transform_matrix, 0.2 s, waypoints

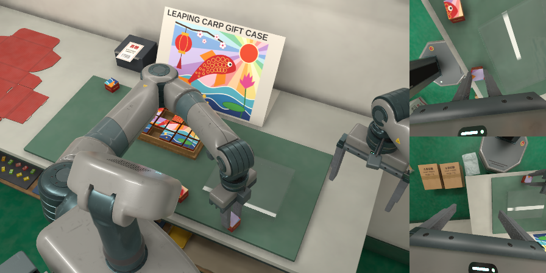R 579 -161 1051, -1 0 -100, -12 99 0, 128. L 407 77 849, 0 0 -100, 100 3 0, 36. Base. Camera -91 -339 1921, 46 47 -75, 71 -70 -1
right matrix: -0.993 -0.122 -0.005 0.579 -0.122 0.993 0.000 -0.161 0.005 0.000 -1.000 1.051; gripper: 0.128
left matrix: -0.035 0.999 -0.001 0.407 0.999 0.035 -0.002 0.077 -0.002 -0.001 -1.000 0.849; gripper: 0.036
base: 0.000 0.000 0.000

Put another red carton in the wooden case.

right matrix: -0.993 -0.122 -0.005 0.579 -0.122 0.993 -0.001 -0.161 0.005 -0.001 -1.000 1.051
left matrix: -0.035 0.999 0.003 0.407 0.999 0.035 -0.003 0.077 -0.003 0.002 -1.000 0.849; gripper: 0.030
